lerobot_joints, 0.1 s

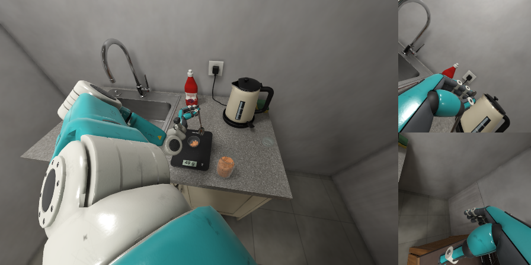R joints 93 57 -52 104 -108 103 -138, 358 -211 417, 0 0 -100, 100 -7 0, 63, tips 10 -8 81, 14 69 82, 3 70 83, -8 70 80, -19 69 68. L joints -47 82 -9 115 -59 -81 -126, 277 363 243, 98 -12 15, -12 -99 0, 0, tips 10 -26 82, 14 -35 83, 3 -33 83, -8 -30 79, -17 -30 72. Torso joints 565. Head 54 49. Camera 66 64 542, 38 52 -76, 80 -59 0
{"right_j1.pos": 93.2, "right_j2.pos": 57.3, "right_j3.pos": -51.9, "right_j4.pos": 104.1, "right_j5.pos": -107.8, "right_j6.pos": 102.6, "right_j7.pos": -138.1, "right_grip.pos": 100, "right_thumb_x.pos": 9.8, "right_thumb_y.pos": -7.6, "right_thumb_z.pos": 81.3, "right_index_x.pos": 13.9, "right_index_y.pos": 69.4, "right_index_z.pos": 82.1, "right_middle_x.pos": 2.6, "right_middle_y.pos": 69.8, "right_middle_z.pos": 82.7, "right_ring_x.pos": -8.3, "right_ring_y.pos": 70.1, "right_ring_z.pos": 80.3, "right_little_x.pos": -18.6, "right_little_y.pos": 68.6, "right_little_z.pos": 67.6, "left_j1.pos": -46.6, "left_j2.pos": 81.8, "left_j3.pos": -9.4, "left_j4.pos": 114.9, "left_j5.pos": -59.3, "left_j6.pos": -81.3, "left_j7.pos": -125.8, "left_grip.pos": 0, "left_thumb_x.pos": 10.3, "left_thumb_y.pos": -25.9, "left_thumb_z.pos": 81.7, "left_index_x.pos": 14.2, "left_index_y.pos": -34.8, "left_index_z.pos": 82.6, "left_middle_x.pos": 2.6, "left_middle_y.pos": -33.3, "left_middle_z.pos": 83.1, "left_ring_x.pos": -8.4, "left_ring_y.pos": -30.4, "left_ring_z.pos": 78.7, "left_little_x.pos": -17.5, "left_little_y.pos": -29.9, "left_little_z.pos": 72.0, "t1.pos": 564.6, "pan.pos": 53.6, "tilt.pos": 49.4}

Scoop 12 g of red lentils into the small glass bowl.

{"right_j1.pos": 93.3, "right_j2.pos": 57.4, "right_j3.pos": -51.9, "right_j4.pos": 104.2, "right_j5.pos": -107.7, "right_j6.pos": 102.6, "right_j7.pos": -138.0, "right_grip.pos": 100, "right_thumb_x.pos": 9.8, "right_thumb_y.pos": -7.6, "right_thumb_z.pos": 81.3, "right_index_x.pos": 13.9, "right_index_y.pos": 69.4, "right_index_z.pos": 82.1, "right_middle_x.pos": 2.6, "right_middle_y.pos": 69.8, "right_middle_z.pos": 82.7, "right_ring_x.pos": -8.3, "right_ring_y.pos": 70.0, "right_ring_z.pos": 80.3, "right_little_x.pos": -18.6, "right_little_y.pos": 68.6, "right_little_z.pos": 67.6, "left_j1.pos": -42.0, "left_j2.pos": 81.2, "left_j3.pos": -11.2, "left_j4.pos": 122.6, "left_j5.pos": -63.4, "left_j6.pos": -77.0, "left_j7.pos": -131.7, "left_grip.pos": 0, "left_thumb_x.pos": 9.9, "left_thumb_y.pos": -36.4, "left_thumb_z.pos": 77.7, "left_index_x.pos": 13.4, "left_index_y.pos": -28.3, "left_index_z.pos": 79.8, "left_middle_x.pos": 2.3, "left_middle_y.pos": -30.5, "left_middle_z.pos": 81.8, "left_ring_x.pos": -8.1, "left_ring_y.pos": -29.5, "left_ring_z.pos": 78.3, "left_little_x.pos": -17.4, "left_little_y.pos": -29.9, "left_little_z.pos": 72.0, "t1.pos": 564.5, "pan.pos": 53.4, "tilt.pos": 49.4}
